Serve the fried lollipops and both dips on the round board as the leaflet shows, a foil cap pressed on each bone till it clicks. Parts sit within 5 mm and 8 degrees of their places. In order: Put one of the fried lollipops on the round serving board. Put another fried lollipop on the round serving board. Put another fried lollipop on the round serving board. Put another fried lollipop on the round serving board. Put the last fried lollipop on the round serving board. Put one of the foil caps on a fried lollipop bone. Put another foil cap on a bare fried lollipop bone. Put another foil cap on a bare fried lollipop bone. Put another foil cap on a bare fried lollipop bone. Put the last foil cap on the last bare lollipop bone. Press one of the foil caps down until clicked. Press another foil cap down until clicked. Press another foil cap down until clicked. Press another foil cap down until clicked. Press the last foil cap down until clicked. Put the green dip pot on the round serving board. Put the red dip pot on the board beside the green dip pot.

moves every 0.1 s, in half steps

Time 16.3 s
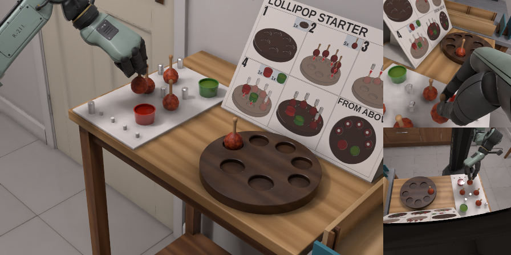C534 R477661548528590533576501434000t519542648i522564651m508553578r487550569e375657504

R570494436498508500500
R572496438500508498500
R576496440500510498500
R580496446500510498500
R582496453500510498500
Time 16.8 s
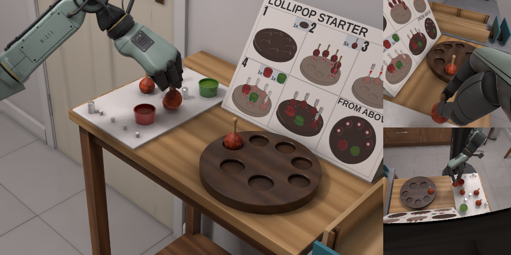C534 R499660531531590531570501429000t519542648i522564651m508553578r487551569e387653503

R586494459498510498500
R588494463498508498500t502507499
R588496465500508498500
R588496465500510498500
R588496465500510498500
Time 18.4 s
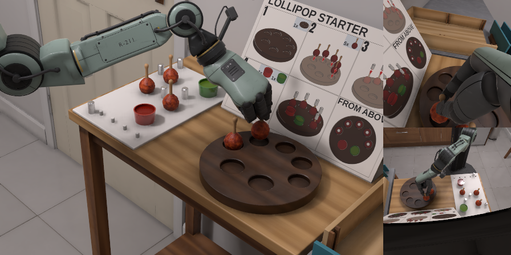C534 R544666510536590525558500419000t520542649i522564651m508553578r487551569e420635502

R500508500
R498514500
R498518498500502500500
R500518500
R500514500
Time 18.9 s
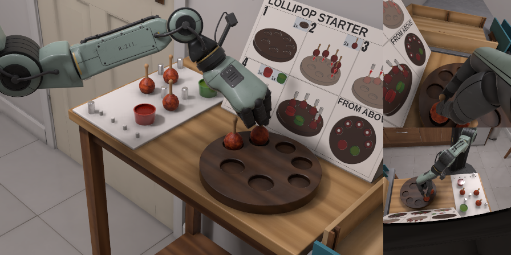C534 R544670510536590525557500418000t520542649i522564651m508553578r487551569e420635502

R500508500
hold
hold
R498502500t501506498i501494498
R498504500t500502499i500498499
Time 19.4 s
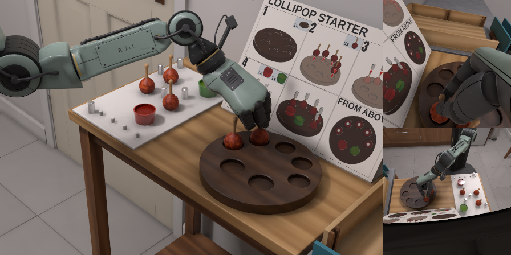C534 R544671510536590525557500418000t520542649i522563651m508553578r487551569e419636502

R500504500t500499500i500501500
R500504500
Rt500499500i500501500
R498498500t500499500i500501500
R488484492t500497500i499503500
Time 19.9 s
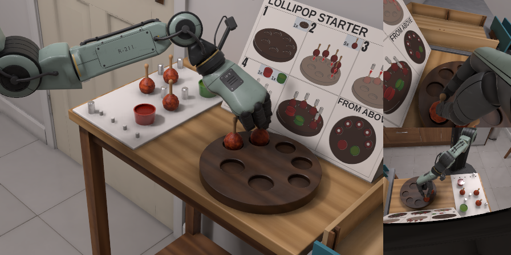C534 R544671510536590525557500418000t520540649i522566651m508553578r487551569e419636502

R474470486t500494500i499508500m500499503r500499503
R460452496500498500500t500492500i499512500m500500502r500499506
R448440512500496500500t500491500i499513500m500497505r500498507
R434458532500496500500t500491499i499511499m500500507r500499506
R426484548500496500500r500499505
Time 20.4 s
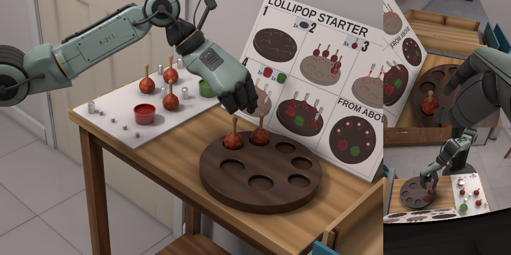C534 R531659512536590526559500419017t519530649i521580650m508551584r487548576e411642502

R422502556502496500500t500498500m500502504r500500503
R420508556502494500500t500501500m500500503
R418510555502494500500m500500502
R418512555502496500500m500500502
R420512556500496500500t500501500
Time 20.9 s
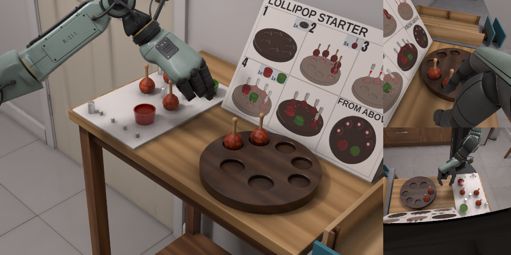C534 R509661527536589528562500422020t520528648i520583650m508552589r487548579e394650504

R420512556500494500500
R422512556502494500500
R426510550502496500500
R440508542
R458506530500496502500
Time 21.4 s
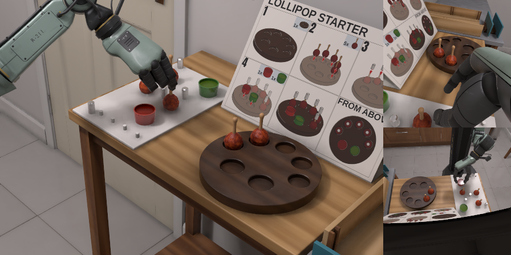C534 R489664541536588530565499424020t520529648i520583650m508552589r487548579e380655505

R478504516
hold
R500500500502500500500
hold
hold
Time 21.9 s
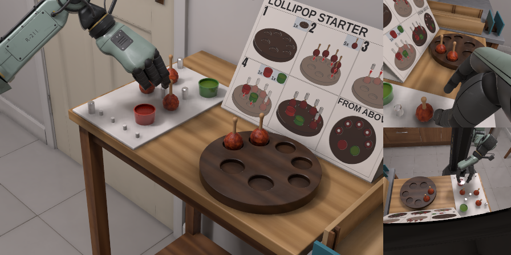C534 R486664543535588531566500425020t520529648i520583650m508552589r487548579e379655504

R508508508t500501500
R516518516t500504500i500497500
R520524520
R522524520t500504500i500496500
R520520516t500504500i500496500
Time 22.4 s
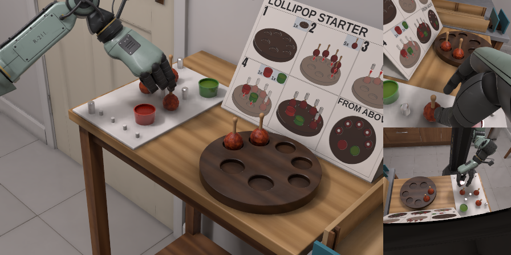C534 R490669547535588531566500425015t520533648i521580650m508552589r487548579e381655506

R514516512
R510512510t499503500i500496500
R508508508t499503500i500496500
R506506506t500503500
R504504504t500504500i500496500
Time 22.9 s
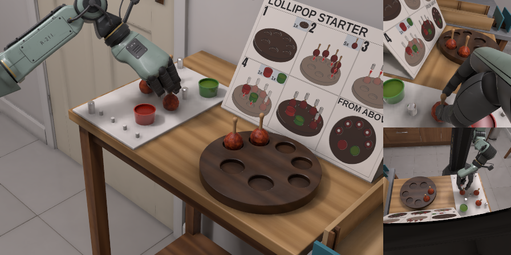C534 R493672550535588531566500425007t519538648i521575650m508552589r487548579e383654508

R502502502t500504500i500496500
Ri500496500
Rt500504500i501496500
R500500500t500504500i501496500
Rt500504500i501496500
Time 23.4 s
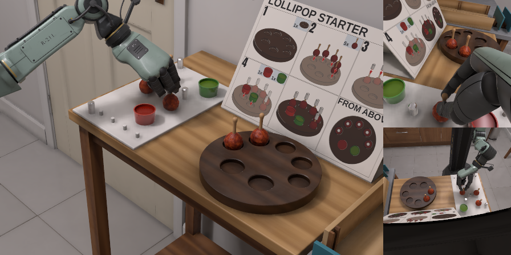C534 R494673550535588531566500425000t520543649i522569650m508552590r487548579e383654508

Rt500504500i500496500
R502498500t500501500i500499500
R508482494500502500500t500504498i500496498m500500498r500500499
R520466486t501506498i501494498m500499496r500500496
R544462470500506500500t501507498i501493498
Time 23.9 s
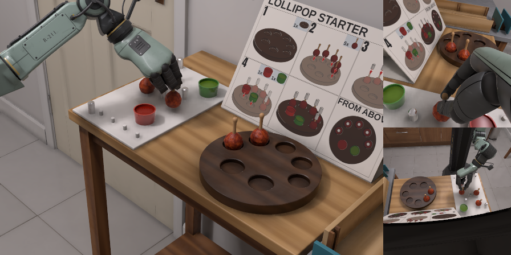C534 R495670549536588531565500424000t519545648i522567650m508553589r487548579e385653509

R566464454500510500500m500500496r500500496
R576466446500512500500m500500496r500500497
R578466446500512500500m500500496r500500497
R578464446498512500500m500500496r500501497
R578462446498512500500
